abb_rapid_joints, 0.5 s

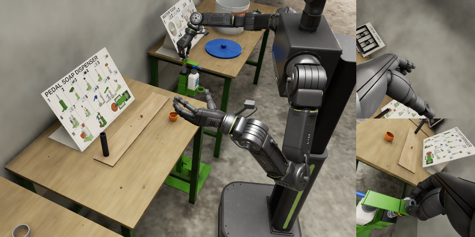R joints 28 61 -26 67 99 -68 -68, 506 -450 984, 0 2 -100, 62 78 1, 9, tips 13 26 105, 21 47 105, 5 48 105, -8 36 47, -18 35 42. L joints -2 31 48 130 85 -53 69, 429 365 1350, 55 -82 16, -83 -56 -6, 81, tips 13 10 103, 18 -89 104, 3 -89 105, -11 -90 102, -24 -88 86. Torso joints 869. Base. Camera 409 1116 1934, 6 -74 -67, -99 -10 3
T_ROB_R: MoveAbsJ [28.4,60.6,-26.5,67.2,99.3,-67.7,-67.6], vmax, fine, tool0;
T_ROB_R: g_MoveTo 9.1;
T_ROB_R: Set_thumb [13.4,26.0,104.7];
T_ROB_R: Set_index [20.9,47.3,105.4];
T_ROB_R: Set_middle [5.4,48.2,105.1];
T_ROB_R: Set_ring [-8.5,36.3,46.8];
T_ROB_R: Set_little [-18.4,35.1,42.4];
T_ROB_L: MoveAbsJ [-1.7,31.1,47.5,129.9,85.3,-53.5,69.4], vmax, fine, tool0;
T_ROB_L: g_MoveTo 80.6;
T_ROB_L: Set_thumb [12.6,10.3,103.3];
T_ROB_L: Set_index [17.8,-89.0,104.3];
T_ROB_L: Set_middle [3.3,-89.5,105.3];
T_ROB_L: Set_ring [-10.6,-90.1,102.1];
T_ROB_L: Set_little [-23.7,-87.9,85.7];
Set_torso [868.8];
Set_base [0.0,0.0,0.0];

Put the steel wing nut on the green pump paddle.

T_ROB_R: MoveAbsJ [28.5,60.0,-26.6,66.6,99.0,-67.6,-68.0], vmax, fine, tool0;
T_ROB_R: g_MoveTo 0.0;
T_ROB_R: Set_thumb [15.5,41.6,99.5];
T_ROB_R: Set_index [18.5,38.2,101.8];
T_ROB_R: Set_middle [5.2,41.3,102.2];
T_ROB_R: Set_ring [-8.6,36.1,46.7];
T_ROB_R: Set_little [-18.2,35.1,42.3];
Set_base [0.1,0.0,0.0];
